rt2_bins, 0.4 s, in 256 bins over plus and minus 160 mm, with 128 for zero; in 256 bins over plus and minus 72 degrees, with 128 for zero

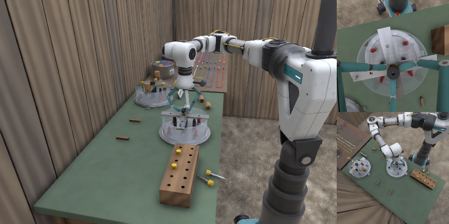R 395 -265 92, 0 1 -100, 84 55 1, 37, tips 0 -24 168, 22 13 168, -21 13 168. Base. Camera 489 738 625, -2 -89 -45, -100 3 -2

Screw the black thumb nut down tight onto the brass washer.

0 128 128 128 128 128 128 221 128 135 128 122 125 128 132 125 128 128 128 128
